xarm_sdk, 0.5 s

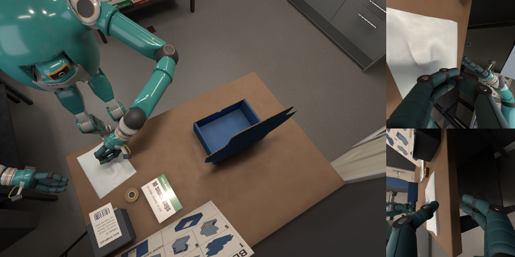R 551 -145 17, 47 72 -51, 0 -58 -81, 44, tips 0 -31 145, 12 30 147, -12 30 147. L 551 32 63, 7 -76 -64, 7 -64 77, 0, tips 0 -2 136, 12 8 141, -12 8 141. Base. Camera 881 235 808, -35 20 -92, 47 88 1
right.set_servo_cartesian([550.9, -145.4, 16.7, -122.2, -15.6, -23.5])
right.set_gripper_position(298)
right.move_thumb(0.0, -31.2, 145.5)
right.move_index(11.5, 30.1, 146.6)
right.move_middle(-11.5, 30.0, 146.5)
left.set_servo_cartesian([551.2, 32.5, 62.8, 129.9, 0.5, 5.7])
left.set_gripper_position(0)
left.move_thumb(0.0, -2.3, 136.4)
left.move_index(11.5, 7.7, 141.2)
left.move_middle(-11.5, 7.7, 141.4)
base.move(0.0, 0.0, 0.0)

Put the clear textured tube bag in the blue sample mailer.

right.set_servo_cartesian([550.8, -134.9, 11.6, -122.3, -15.6, -23.4])
right.set_gripper_position(296)
right.move_thumb(0.0, -31.2, 145.1)
right.move_middle(-11.5, 30.1, 146.5)
left.set_servo_cartesian([546.9, 50.3, 23.2, 129.9, 0.6, 9.2])
left.move_thumb(0.0, 9.2, 140.8)
left.move_index(11.5, -6.1, 147.6)
left.move_middle(-11.5, -6.0, 147.7)
base.move(0.0, 0.1, 0.0)
